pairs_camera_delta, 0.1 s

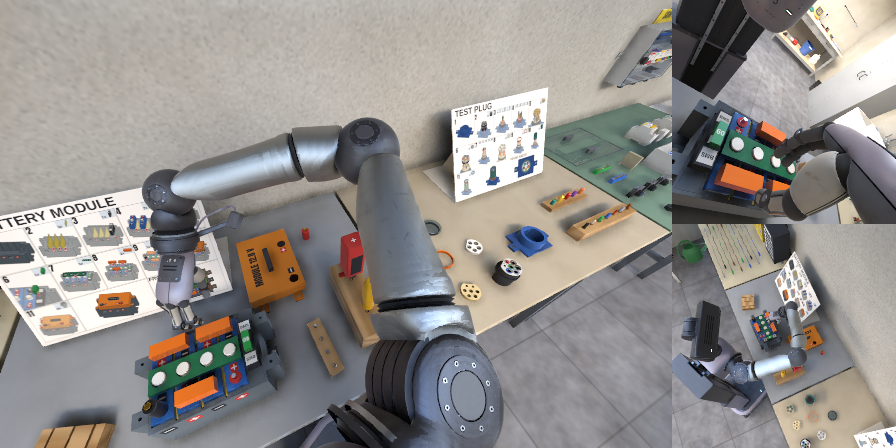R -236 143 462, 0 67 75, -3 75 -67, 36, tips 12 15 104, 20 63 105, 5 64 105, -9 34 55. Base. Head -48 49. Camera 643, 0 -66 -75

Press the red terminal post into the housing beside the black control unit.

position x=+2 y=-2 z=+5 rotation rx=+0.0 ry=+1.0 rz=+1.1 grip=+1 thumb thumb_x=+0 thumb_y=+0 thumb_z=+0 index index_x=+0 index_y=+0 index_z=+0 middle middle_x=+0 middle_y=+0 middle_z=+0 ring ring_x=+0 ring_y=+0 ring_z=+0 | base forward=+0 left=+0 turn_left=+0.0 | head pan=+0.1 tilt=-0.1
